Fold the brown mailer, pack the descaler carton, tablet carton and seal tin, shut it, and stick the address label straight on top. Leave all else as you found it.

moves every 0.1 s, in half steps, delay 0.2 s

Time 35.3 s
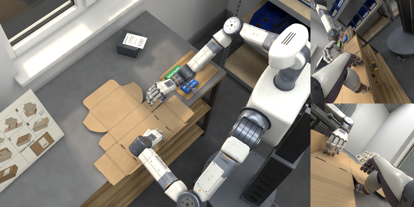C560 R506921498443571459443429459047t515516624i521577625m504577625r488577622l473580609e603855561 L503926443491599510434501425083t515502624i521404625m505405625r488404622l473405607e540875360

L426500507498506500500
Rt501501500 L438508505500506500500
R500500500 L460518503
L480524502
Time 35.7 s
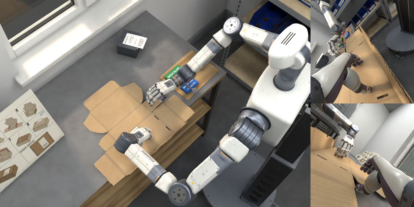C560 R506921498443571459443429459047t515516624i521577625m504577625r488577622l473580609e603856561 L489925445493599508431501427083t515502624i521404625m504405625r488404622l473405607e532875370

L492524498498500502500
Rt500502500 Lt497500500
L496524498
Lt496501500
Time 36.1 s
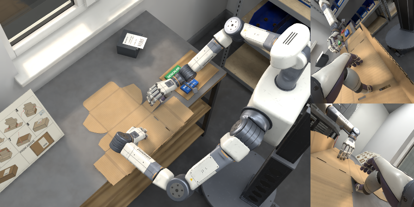C560 R507921498442571459443429459047t515516624i521577625m504577625r488577622l473580609e603855561 L485926445492599508431500428082t518501624i521403625m504405625r488404622l473405607e529876375

Lt495502500i500503500
Li500503501
Lt494502500
R490504500 Lt494502500i500504501
Lt495502500
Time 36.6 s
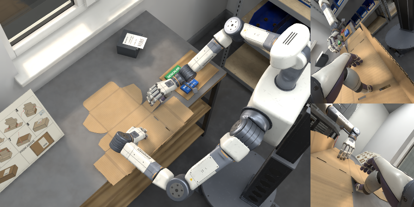C560 R507921498442571459443429459046t515517624i521577625m504577625r488577622l473580609e603856561 L485926445492599507431500428082t517501624i521403625m504405625r488404622l473405607e529876375

hold
Li500505501
Lt499500500i500504501
Lt501494501i500506501m500502500
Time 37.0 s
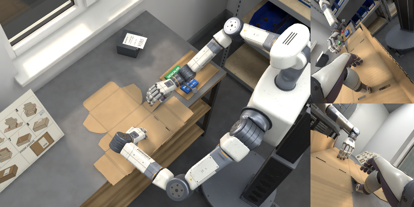C560 R506921498443571459443429459046t515517624i521577625m504577625r488577622l473580609e602856560 L485927445493599508431501428084t514503625i521403625m504405625r488404622l473405607e529876375

Re512514502 Lt501488501i500508501m500503500
Re524532502 Lt501485501i499510501m500504500
Re532542500 Lt501486501i499510501
Re532544498 Lt501489501i499509501m500501500
Re526542494 L500524500t501492501i500508501m500499500
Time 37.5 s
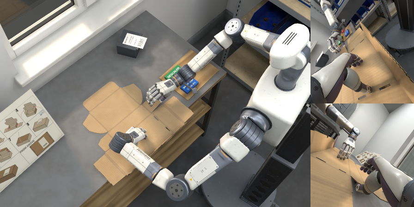C560 R506921498443571459443429459046t515517624i521577625m504577625r488577622l473580609e605859561 L484927445492599508431500428082t514502625i522402625m504408625r488404622l473405607e529876375

Rt499501500e526538492 Lt501494500i500506501m500498500
Re524534490 Lt501496500i500505501m500497500
Rt499501500e520532490 Lt500497500
Rt500501500e518530490 Li499504501
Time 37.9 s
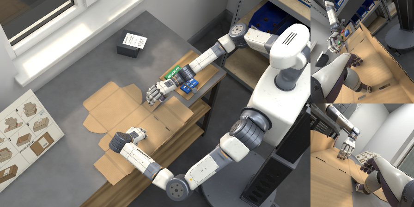C560 R506921498443571459443429459046t515517624i521577625m504577625r488577622l473580609e611867560 L484927445492599508430500428082t515502625i522402625m504408625r488404622l473405607e529876375

Rt500501500e518528488
Rt500501500e516526488 Lt500497501
Rt500501500e514526486 Lt500498501
Rt500501500e514526486 Lm500499500
